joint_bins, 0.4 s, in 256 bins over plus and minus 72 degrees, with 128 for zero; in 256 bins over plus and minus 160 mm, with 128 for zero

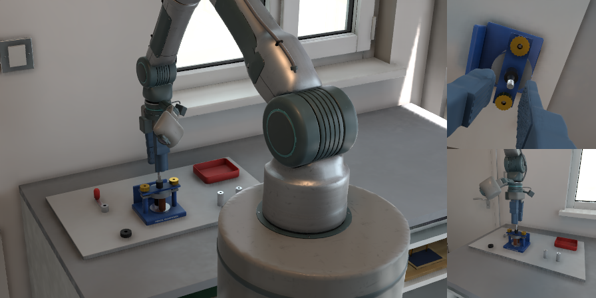R joints -4 51 97 0 34 -86, 597 41 156, -4 0 -100, -100 1 4, 28. Torso joints 370. Base. Camera -914 680 977, 80 -43 -43, -47 -88 1

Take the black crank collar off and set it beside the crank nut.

128 132 127 128 125 128 79 128 128 128 128
